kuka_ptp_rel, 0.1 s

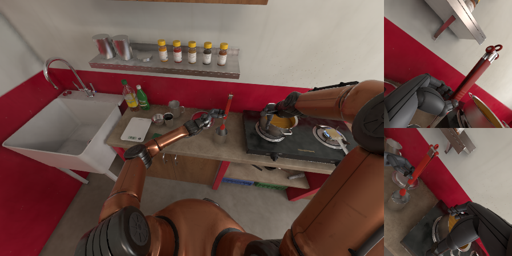R joints -10 25 -24 104 0 12 -16, 549 -269 1127, 0 0 -100, 100 0 0, 81, tips 13 -10 103, 18 89 104, 3 90 105, -11 90 102. L joints 36 108 76 75 37 3 -64, 647 -94 1044, 9 -100 0, -100 -9 3, 6, tips 12 -29 104, 17 -48 105, 4 -48 105, -10 -48 101. Torso joints 232. Camera 56 11 1616, 62 9 -78, 14 -99 0

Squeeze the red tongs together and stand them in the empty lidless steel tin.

L: PTP_REL {A1 -0.33, A2 1.31, A3 -0.62, A4 -2.39, A5 -0.70, A6 2.45, A7 -0.35}
L: GRIP(0.0)
L: SET_index({index_x 0.4, index_y 0.9, index_z -0.5})
